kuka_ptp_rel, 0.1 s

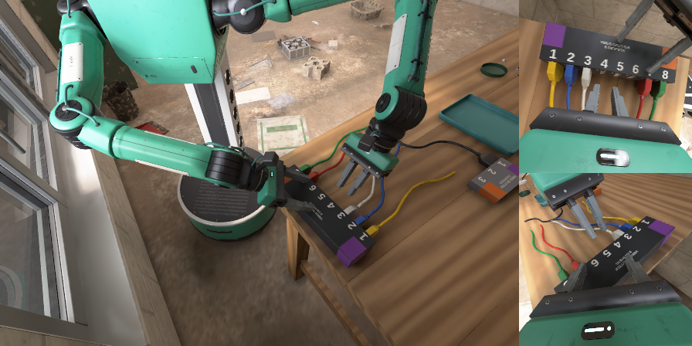R joints 76 -17 -96 63 -72 26 -34, 487 426 60, -9 86 -51, 99 11 0, 74. L joints 17 103 -40 108 122 -44 -54, 466 524 62, 33 -37 -87, -75 -67 0, 22. Torso joints 607. Camera 852 408 603, -60 -15 -78, -13 99 -9

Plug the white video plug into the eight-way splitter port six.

R: PTP_REL {A1 0.04, A2 0.05, A3 -0.04, A4 0.12, A5 -0.04, A6 -0.07, A7 0.10}
L: PTP_REL {A1 -0.15, A2 -1.86, A3 1.42, A4 -1.87, A5 -1.29, A6 -1.72, A7 0.10}
